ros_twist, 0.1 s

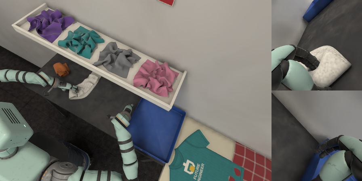R 556 -338 906, 9 0 -100, 100 -1 9, 68, tips 12 -1 105, 18 79 105, 3 79 105. L 532 79 818, 10 -16 -98, -53 83 -19, 45, tips 13 -11 104, 18 -69 105, 3 -69 105. Base. Camera 280 -426 1776, 45 11 -89, 45 -89 12

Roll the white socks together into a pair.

right_twist: {linear: {x: 0.000, y: 0.000, z: 0.000}, angular: {x: 0.00, y: 0.00, z: 0.00}}
right_gripper: {position: 0.068}
right_thumb: {thumb_x: 0.000, thumb_y: 0.000, thumb_z: 0.000}
right_index: {index_x: 0.000, index_y: 0.000, index_z: 0.000}
right_middle: {middle_x: 0.000, middle_y: 0.000, middle_z: 0.000}
left_twist: {linear: {x: 0.005, y: -0.007, z: 0.000}, angular: {x: -0.14, y: -0.12, z: 0.00}}
left_gripper: {position: 0.037}
left_thumb: {thumb_x: 0.001, thumb_y: -0.010, thumb_z: 0.000}
left_index: {index_x: 0.000, index_y: 0.017, index_z: 0.000}
left_middle: {middle_x: 0.000, middle_y: 0.017, middle_z: -0.001}
cmd_vel: {linear: {x: 0.000, y: 0.000}, angular: {z: 0.00}}
